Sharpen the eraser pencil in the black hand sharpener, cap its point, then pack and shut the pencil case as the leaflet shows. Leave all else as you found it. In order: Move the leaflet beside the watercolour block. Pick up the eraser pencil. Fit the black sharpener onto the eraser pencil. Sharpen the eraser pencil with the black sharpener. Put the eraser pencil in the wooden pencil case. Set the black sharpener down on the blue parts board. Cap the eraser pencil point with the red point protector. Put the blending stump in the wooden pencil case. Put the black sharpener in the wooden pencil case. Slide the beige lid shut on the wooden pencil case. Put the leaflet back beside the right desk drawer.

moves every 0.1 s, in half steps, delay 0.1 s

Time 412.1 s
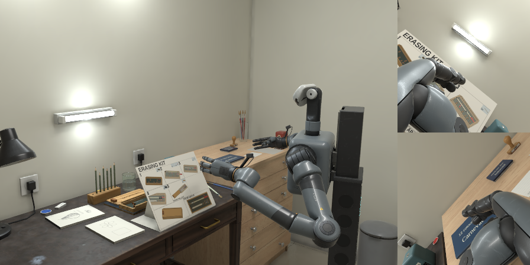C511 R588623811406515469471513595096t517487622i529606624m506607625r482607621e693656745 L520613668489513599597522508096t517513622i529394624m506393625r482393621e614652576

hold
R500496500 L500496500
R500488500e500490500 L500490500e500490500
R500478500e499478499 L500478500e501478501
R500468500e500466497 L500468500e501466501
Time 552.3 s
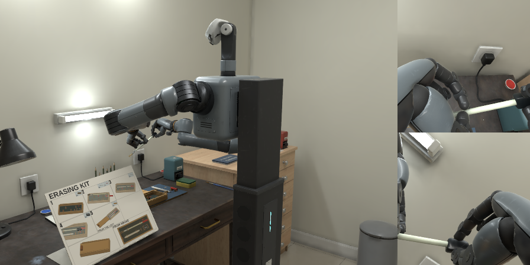C511 R441600766448570549445429544002t517533623i524558625m506545563r486543557e566606723 L428610753562566543576463447000t517465608i524448610m506455563r486457557e421562628

R500500500
Rt502511497i499489496 Lt502495498i499507496r500500499
Rt501504499i500496499
Rt500499500i500501500
Rt500499500i500501500
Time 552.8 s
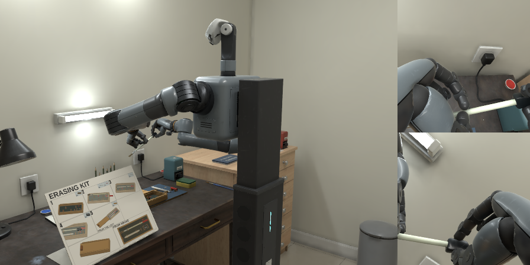C511 R441600767448570549445429544003t517532623i525559625m506545563r486543557e566606723 L428610753562566543576463447000t517465608i524448610m506455563r486457556e421562628

Rt500498500i500501500
Rt500498500i500502500
Rt501494500i501507500m500500502r500499501
Rt500489500i501512499m500499506r500499505
Rt500489501i501512500m500500506r500497507
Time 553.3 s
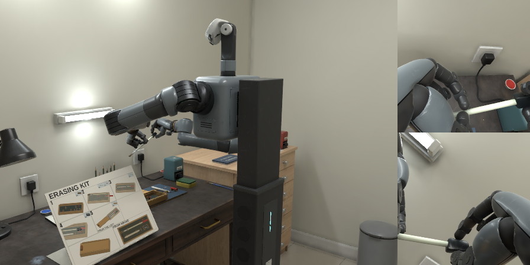C511 R441600767448570549445429544009t517528623i525563625m506545563r486543557e566606723 L428610753562566543576463447000t517465608i524448610m506455563r486457556e421562628

Rt500493500m500500506r500498507
Rm500500506
Rr500500503
Rm500500503
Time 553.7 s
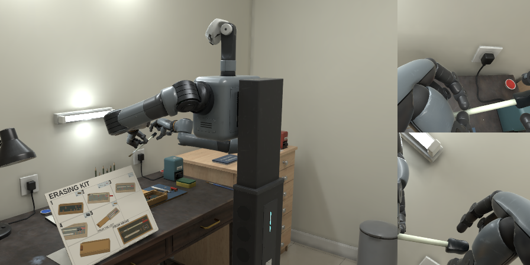C511 R441600767448570549445429544024t517518623i526575625m506544572r487540565e566606723 L428610753562566543576463447000t517465608i524448610m506455563r486457556e421562628

hold
hold
R501500502
hold
hold
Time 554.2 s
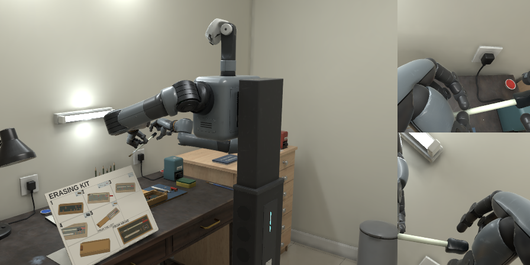C511 R441600767448570549445429544025t517518623i526575625m506544575r487540567e566606723 L428610753562566543576463447000t517465608i524448610m506455563r486457556e421562628

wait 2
R500498500497500497500
R502496504475498489500
R501494506451496483500
R496494506438498479500
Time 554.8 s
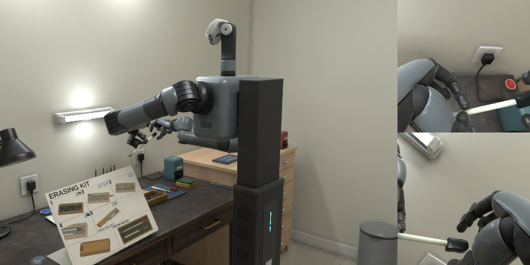C511 R442600767451576543443435549025t517518623i526575625m506544575r487540567e565605725 L428610753562566543576463447000t517465608i524448610m506455563r486457556e421562628

R494498507436500478500
R497498508435502481500
R497500508435506483500
R499500507434512485500
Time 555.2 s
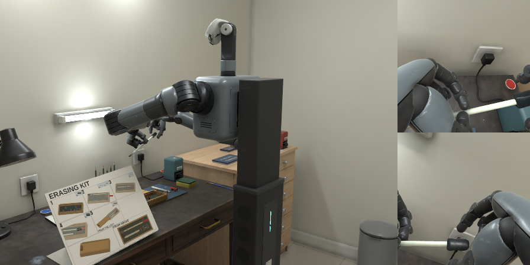C511 R441600768463593502436473572025t517518623i526575625m506544575r487540567e555601732 L428610753562566543576463447000t517465608i524448610m506455563r486457556e421562628

R499502507435516487500e448484512
R499504507437518491500
R501506508438522493500
R503508507439526492500
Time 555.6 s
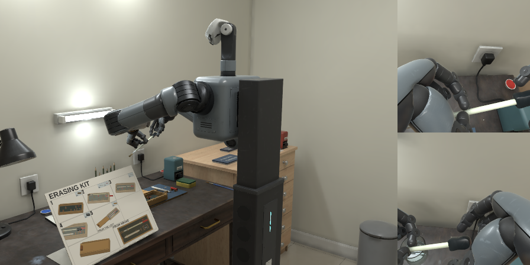C511 R441600768469586460444517581025t517518623i526575625m506544575r487540567e544598734 L428610753562566543576463447000t517465608i524448610m506455563r486457556e421562628

R502506505442530493500e477490502
R503506503443534495500e491494504
R505506502447538493500e502498505
R505508502449542494500e506502499
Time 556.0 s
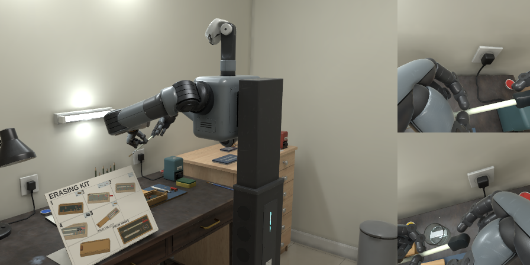C511 R441601768460563433464556575025t517518623i526575625m506544575r487540567e538596734 L428610753562566543576463447000t517465608i524448610m506455563r486457556e421562628

R505506502454542494500e508506494
R504504498472526497500
R502500499491508500500
hold
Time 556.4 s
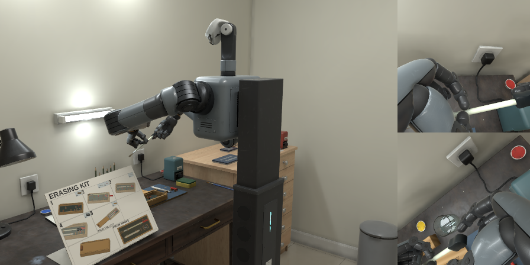C511 R442602768443543430485579560025t517518623i526575625m506544575r487540567e539598733 L429610753562566543576463447000t517465608i524448610m506455563r486457556e421562628

Lt503495498i500507494
Rt500502501i500497500
R498500501t500505501i500494500
R496500502t500505500
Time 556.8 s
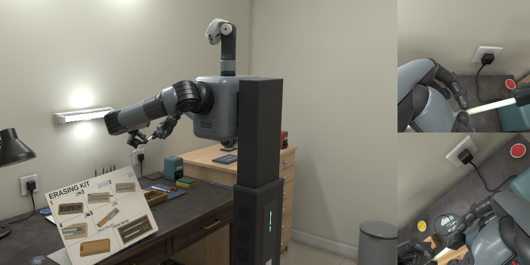C511 R442601768443542430485579560024t517518623i526574625m506544575r487540567e539598733 L428610753562566543576463447000t518465608i524448610m506455563r486457556e421562628

Rt500505500i500494500
Rt500505500i500494500
Rt500505500i500494500
Rt500505500i500494500
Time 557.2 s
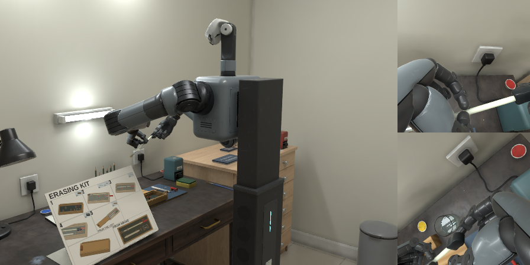C511 R441602768443542430485579560014t517525624i525566625m506544575r487540567e539597734 L428610753562566543576463447000t518465608i524448609m506455563r486457556e421562628

Rt500505500i500494500
Rt500505500i500494500
Rt500505500i500494500
Rt500506500i500493500
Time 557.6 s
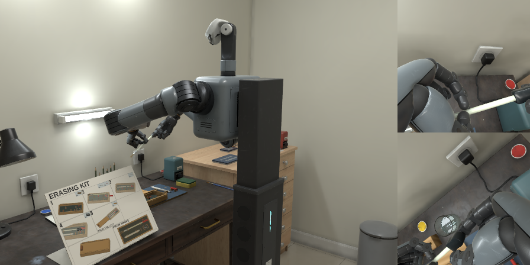C511 R441602768443542430485579560004t517531624i525559625m506544575r487540567e539597734 L428610753562566543576463447000t518465608i524448609m506455563r486457556e421562628

Rt500506500i500493500
Rt500504499i499494498
Rt501510496i499489495m500500498r500500498
Rt503516494i499488494m500500497r500500497
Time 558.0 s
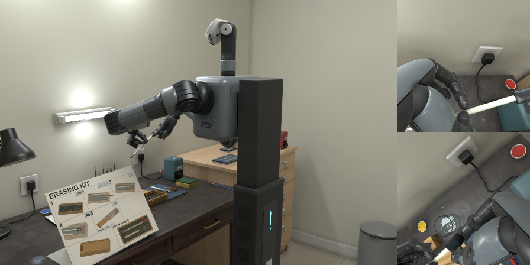C511 R441601768443542430485579560000t516532625i524554626m506544575r487540567e539597734 L428610753562566543576463447000t518465608i524448609m506455563r486457556e421562628

Rt502515496i499491496m500500497r500500497
Rt502512497i500492496m500500497r500500497
R496500495499502498500m500500497r500500497
R494502492494504492500t503510497i499490496m500500497r500500497
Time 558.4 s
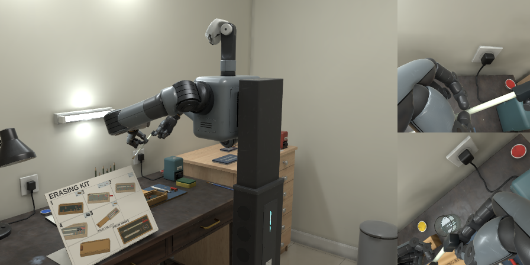C511 R441602768443542430485579560000t515543622i523546623m506544571r487540563e539597734 L428610753562566543576463447000t518466608i524448609m506455563r486457556e421562628

R493500490473518468500t504511496i499488495m500500497r500500497e476476526
R494496492452534442500m500500497r500500497e465450553
R496496495444540429500t504505499i500497498m500500497r500501498e464430571 Lt501493497i500506496
R500498500446538432500i500497499r500502499e470424570
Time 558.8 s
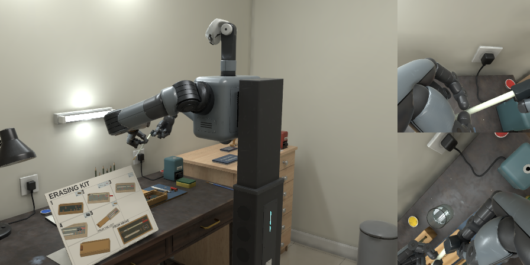C511 R440601766443542429512589543000t513543622i523546623m506544567r487540559e534592739 L428610753562566543576463447000t518466608i524449609m506455563r486457556e421562628

R503498503465524456500t505510497i499489495
R503498503t505511496i499489495e494480516 Lt500492496i499508495r500500501
R502498499499502498500t505503500i500497499 Lt500493497i499506496
Rt505506499i499492497r500500499 Lt501492496i500507495
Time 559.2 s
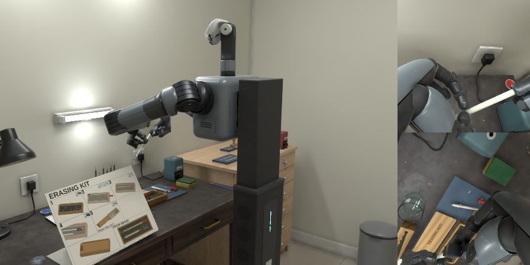C511 R440601767443542429547587514000t513543622i523546624m506544565r487542558e530582748 L428610753562566543576463447000t518466608i524448609m506455563r486457556e421562628

R500500500500500500500t505504500i500497499 Lt501494497i500506496
Rt504499500i500501500m500500502r500499502 L500500500
Rt504498501i500502501m500499505r500499505 Li500506497
R504500498m500499506r500499506
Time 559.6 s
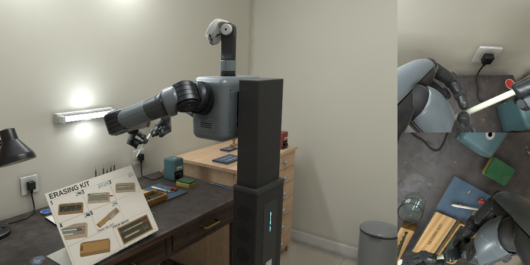C511 R440601767443542430547587514000t513542623i524548624m506544566r487542558e530582748 L428610753562566543576463447000t518466608i524448609m506455563r486457557e421562628

R506500495501500502500t504501500i500501500m500500506r500499505e514500507
R509502496t504503499i500499499e520500511
R508502499t503502500i500501500e517500510
R506500499t503502500m500500501r500500501e513498510
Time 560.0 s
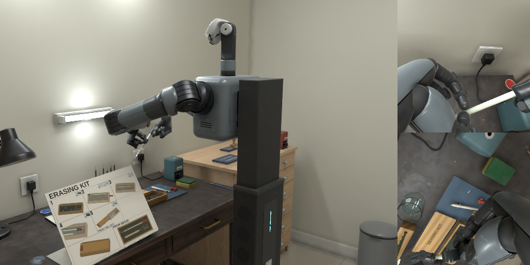C511 R441602766442542430546587515000t514541623i524547624m506544573r487540564e533582750 L428610753562566543576463447000t518466608i524448609m506455563r486457557e421562628

R507498501t503501500r500500501e514494511
R509496505i500503501m500500501r500500501e513492514
R512492512t503500500i500504501r500500501e514488516
R515486519e518482520
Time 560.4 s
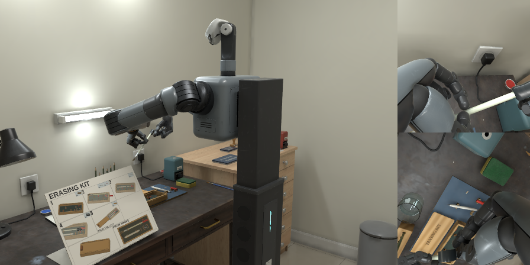C511 R443601767442542430546587515000t513540623i524548624m506544574r487540566e536581752 L428610753562566543576463447000t518466608i524448609m506455563r486457557e421562628

R518484525e520476526
R514486522t502495500i501509502e515478524
R506488519t502484501i502522504e507480516
R499492513t502478500i503526501e501482513
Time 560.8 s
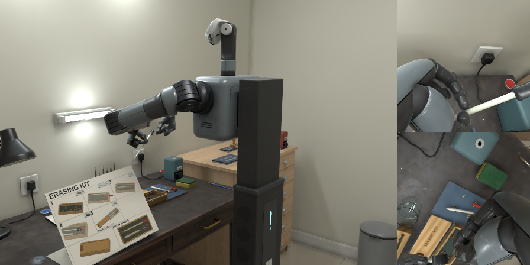C511 R446599771442542430546587515000t514539623i524549624m506544574r487540566e540576757 L429610753562566543576463447000t518466608i524448609m506455563r486457557e421562628

R495494509i502523500e498484510
Ri501514498e499490507
Ri500504499
Rt501499500i500499499
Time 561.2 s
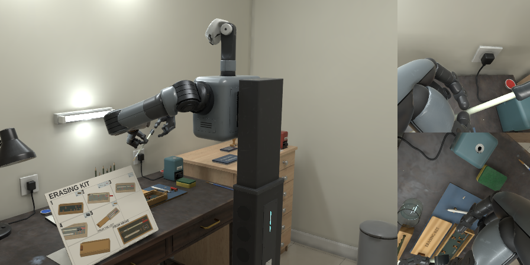C511 R446597773442542430546587514025t516518624i526576626m506544574r487540566e540573759 L428610753562566543576463447000t518466608i524448609m506455563r486457557e421562628

hold
hold
R500494500523488516500e535496511 L500498500498502501500
R502490499545476537500 L500498500496504502500
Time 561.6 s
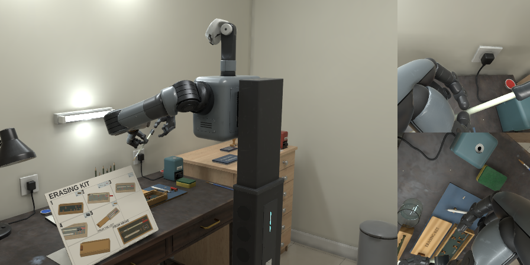C511 R446597773442543430545588517025t517517623i526575625m506544574r487540566e540573759 L428610753562566543576463447000t518466608i524448609m506455563r486457557e421562628

R509492500555464554500 L501498502495506502500
R509494500557456564500 L501498502493508503500
R508494503557454569500 L501498502493510503500
R506498504558454571500 L498500501495510502500
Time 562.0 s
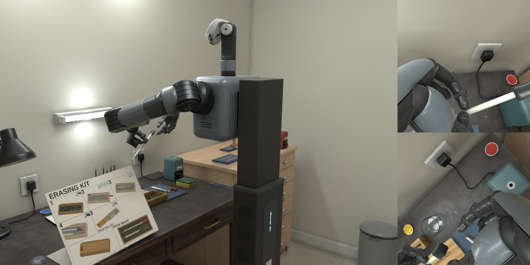C511 R447596773444547432496580559025t517517623i526575625m506544574r487540566e555577759 L429610753563569536574462445000t518466608i524448609m506455563r486457557e420560630

R505498506558454571500 L498500501495508502500
R505496506558454571500 L500500500493508503500
R504498505554456568500 L498500501493508503500
R502502504553460564500 L498500501495508502500
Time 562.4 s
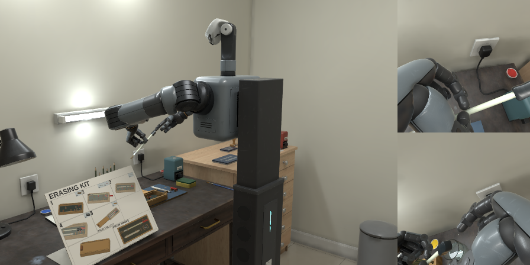C511 R448595774444548432439533572025t517517623i526575625m506544574r487540566e570585752 L428610753563572529571461442000t518466608i524448609m506455563r486457557e420558633

R498504505549462561500 L501500502495508502500
R497504503548462559500 L498500501
R495506502550460559500e448534471 L498500501498504501500
R492506497551458560500
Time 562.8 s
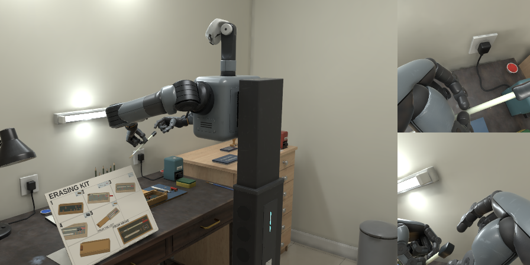C511 R447596775443547433418474551025t517517623i526575625m506544574r487540566e570590747 L428610753564573524569460440000t518466608i524448609m506455563r486457557e421557635

R490506491555456563500
R487508490558454566500
R483508486556454567500
R481506482551458560500
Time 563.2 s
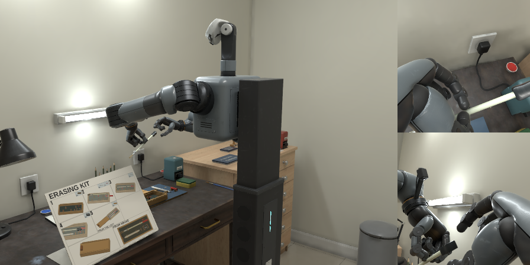C511 R445597773443547433434425503025t517517623i526575625m506544574r487540566e552593744 L428610753564574523568460439000t518466608i524448609m506455563r486457557e421557636

R483504481543466547500
R486504484524480524500
R490506487t500503500i500497500
R493508490502498499500t500504500i500496499 L502498499
